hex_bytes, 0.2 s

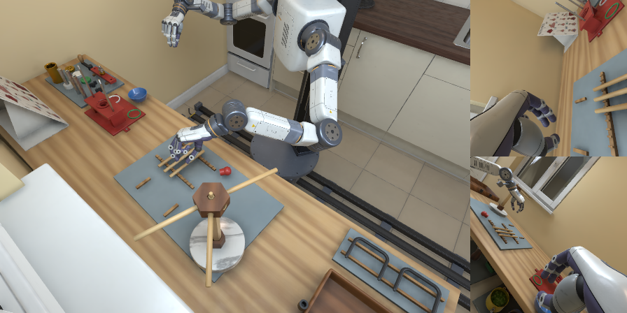R -275 642 1159, -17 87 -47, -20 -50 -84, 20, tips 15 29 124, 24 64 126, 6 64 125, -10 40 66, -21 39 60. L -164 678 532, -34 85 -41, 94 28 -20, 18, tips 15 -30 124, 24 -64 126, 6 -64 126, -10 -40 66, -22 -40 59. Base. Camera 850, 0 78 62, 100 0 0

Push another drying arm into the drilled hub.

800800800800800800CA080080080080080080080080080080080080080080080094075F8747E38FE97ECE8800800800800800800800800800800800800800800800800800800
